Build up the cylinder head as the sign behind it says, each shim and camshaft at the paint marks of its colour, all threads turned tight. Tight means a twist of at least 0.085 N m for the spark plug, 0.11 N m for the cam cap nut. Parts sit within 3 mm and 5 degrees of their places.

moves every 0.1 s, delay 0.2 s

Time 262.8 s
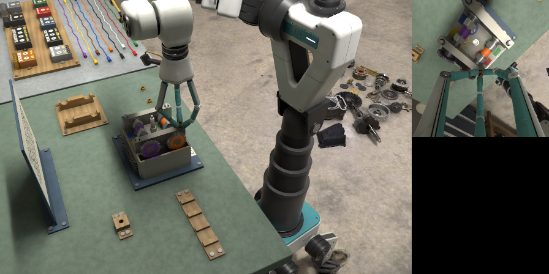C542 R484660439500600500587500550008t500490699i508506699m490504699e444592518

R502499500500575500500i477486488m526485487e503490505
R502499500500576500500
R502499499500572500500
R502498499500551500500
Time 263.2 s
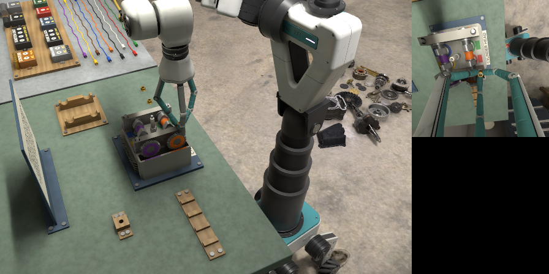C542 R484660439500600500594500465008t500490699i508507699m490504699e445589518

R502498499500528500500
hold
hold
hold
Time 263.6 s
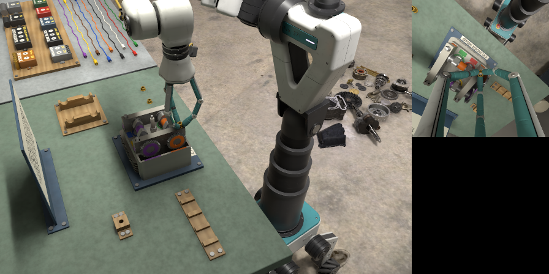C542 R484660439500600500553500415008t500490699i509506699m490505699e446586519

hold
R502498499500497500500t500511496i488493495m514492494
R502498500500490500500t500501500i500500501m500500501
R502499500500470500500t500499500i501500500m499500500e499505504
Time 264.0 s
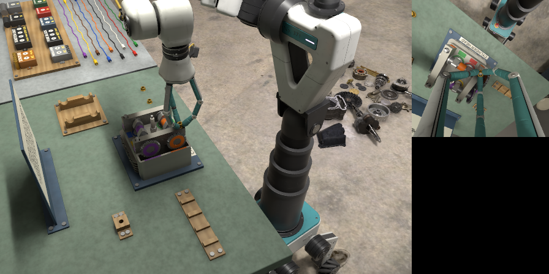C542 R484660439500600500551500414008t500490699i509506699m490505699e446586518

R501499500500449500500t500499500i501501500m499501500
R501499499500433500500t500498499i502501499m499501499
R501499499500427500500t500498499i502501499m499502499e498510502
R502499499500425501500t500495499i505501499m497503499
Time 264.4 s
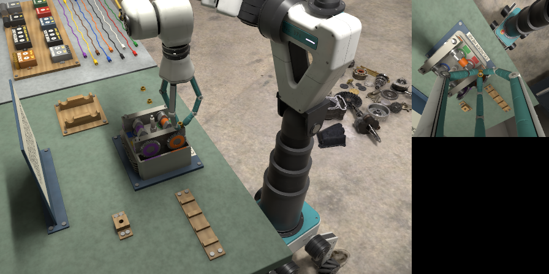C542 R484660439500600500580500440013t500487700i511508700m487505700e446587518

R502499500500425501500t500496500i504501500
R502499500500424501500i502500501m498502500
R501499500500424500500i500500501
R501499500500424500500e498511503
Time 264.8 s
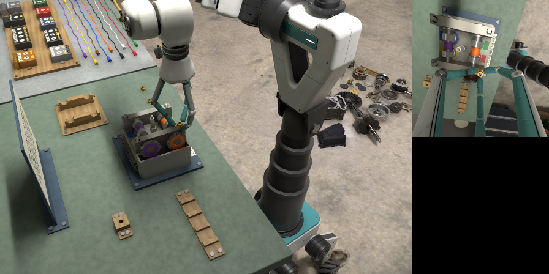C542 R484660439500600500598500522022t500483699i515509699m485508699e445590518

R502499500500424500500
R502499500500424500500
R502499500500424500500e499509501
R501500499500425500500
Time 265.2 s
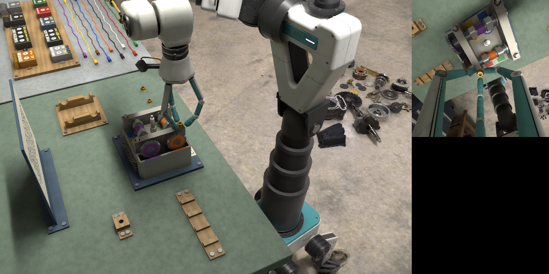C542 R484660439500600500554500584022t500482699i515509700m485509699e444594517

R501499499500425501500
R502499500500424500500
R502499500500424500500e499509502
R501499500500424500500
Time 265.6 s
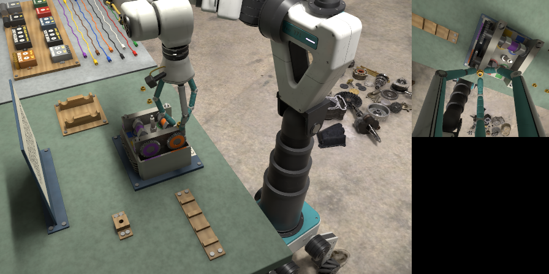C542 R484660439500600500469500595022t500482699i515509700m485509699e444597516

R501499500500424500500
R502499500500424500500e499509503
R502499499500424500500
R502499499500424500500
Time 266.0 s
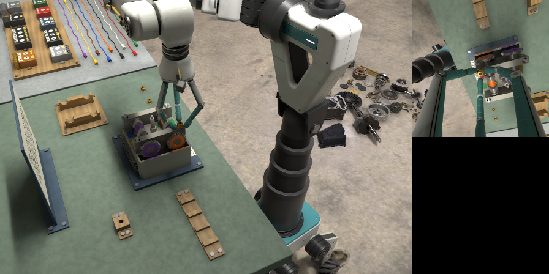C542 R484660439500600500403500525022t500482699i515509700m485509699e443600516

R501499500500425500500e500507502
R501499500500425500500
R501499500500428500500
R502499500500449500500
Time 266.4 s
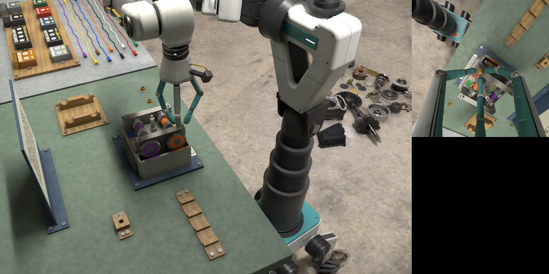C542 R484660439500600500413500450022t500482699i515509700m485509699e443603515

R502499499500472500500
hold
hold
hold
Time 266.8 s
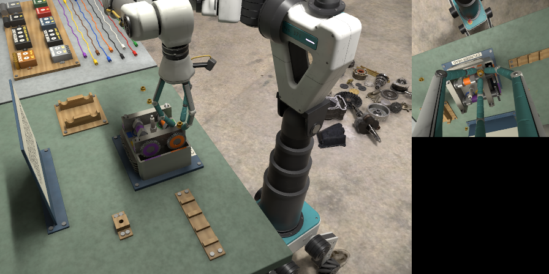C542 R484660439500600500463500407022t500482699i515509700m485509699e443605515

R501499500
hold
R501499500500502500500t500504500i496497500m504498500
R502499500500506500500
R502499500500508500500i495497500
R502499500500509500500t500504500i495498500m504498500
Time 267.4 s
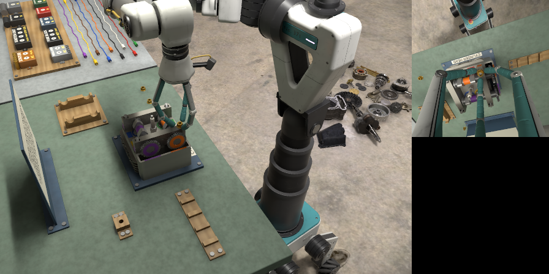C542 R484660439500600500463500407021t500483699i514508700m485509699e443605515

R502499500500521500500i499500500
R501499500500541500500t500504500m504498500e501495505
R501499500500559500500t500503499i493496497m505497498
R501499499500570500500t500510496i482490493m513491494
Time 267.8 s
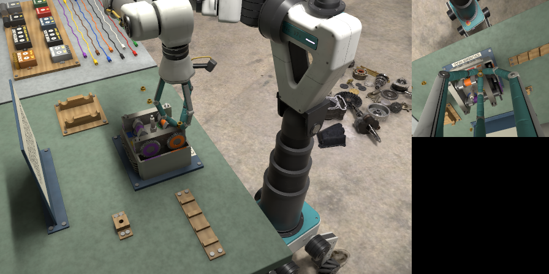C542 R484660439500600500452500412012t500488699i511506700m489507700e443605515

R502499499500574500500t500513495i478488491m516488492e501493505
R502499500500575500500t500514494i478489490m517488492
R502499500500575500500t500516493i476488489m520488490
R502499500500575500500t500518493i474487488m522486489e501492506
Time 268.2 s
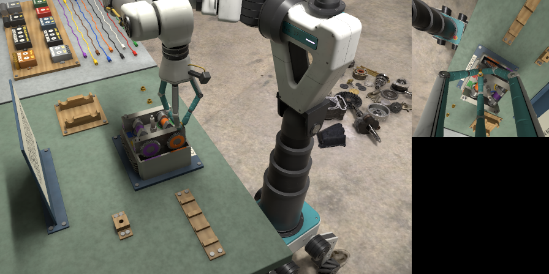C542 R484660439500600500405500468009t500489699i510505700m491506699e443602515

R501499500500575500500t500518493i473486487m523485488
R501499500500575500500
R501499500500575500500e502492504
R502499500500575500500
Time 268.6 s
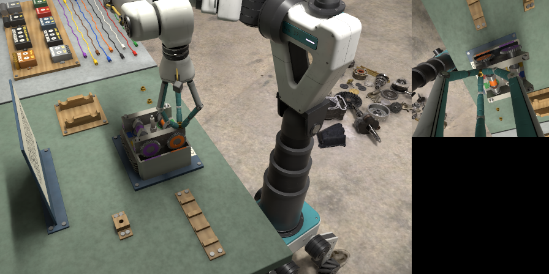C542 R484660439500600500410500543008t500490698i510505699m491506699e443599516

R502499500500575500500
R502498500500575500500
R501498500500575500500e501490505
R502499500500575500500
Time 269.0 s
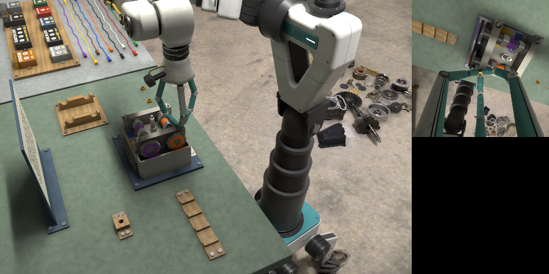C542 R484660439500600500486500599008t500489698i509505699m491505699e444597517

R502498500500575500500
R502498500500575500500e502489506
R502499500500575500500
R502499500500575500500t500516494i476488489m521487490
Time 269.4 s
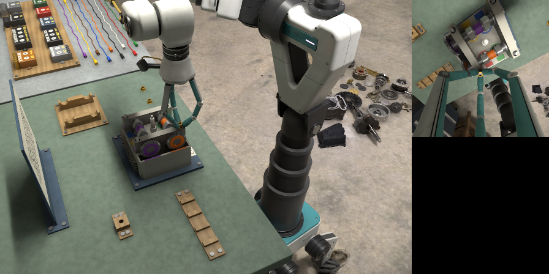C542 R484660439500600500567500574008t500489698i509505699m491505699e444593517

R501499500500574500500t500514495i479489491m518488492
R501498500500574500500t500516494i476488489m521487490e502491506
R501498500500575500500t500518493i474486487m524486488
R502499500500575500500t500515494i478487489m520488490
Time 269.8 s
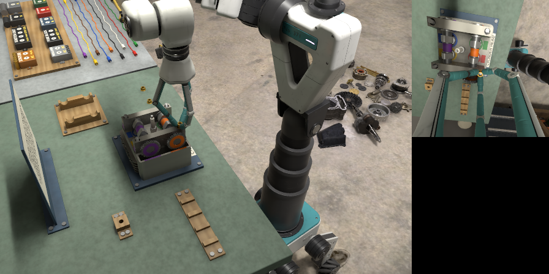C542 R484660439500600500600500496008t500489698i509505699m491505699e445590518

R502499500500562500500t500517494i475486488m523486489
R502498500500539500500t500518493i474485487m524485488
hold
hold
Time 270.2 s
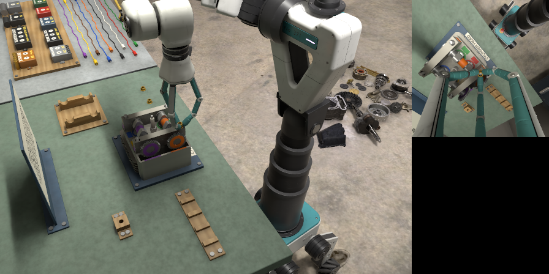C542 R484660439500600500563500423008t500490698i509505699m491506699e446587518

Rt500514495i478487490m521488490
Rt500511496i482490492m517490492
hold
hold
hold
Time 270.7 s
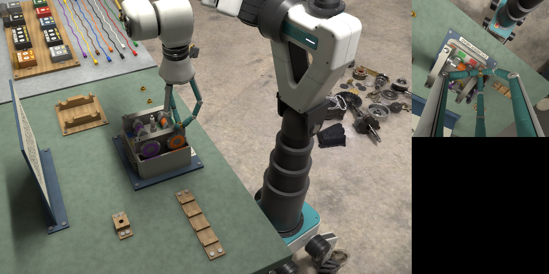C542 R484660439500600500551500414009t500489698i509505699m490506699e446586518

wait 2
R502498500500497500500t500506498i491494496m509495496
R502498500500491500500t500499500i500500501m500500501
R501498500500472500500i501500500m499500500e500502504
R501498500500452500500t500499500i501501500m499501500
R501499500500437500500t500498500i502501499m499501499
R502499499500431501500t500497500i502501500m499502500
